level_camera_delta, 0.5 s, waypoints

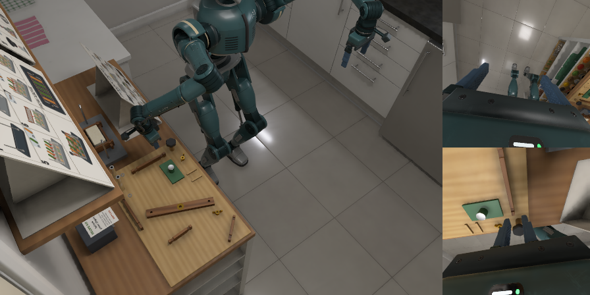R -268 1288 952, 13 98 12, -65 -1 76, 24. L 525 1012 1170, 0 100 0, -76 0 -65, 110. Base. Camera 1403, 1 81 59, 100 -1 0

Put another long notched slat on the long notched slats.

R524560506499509499500 L500500500 B500500500
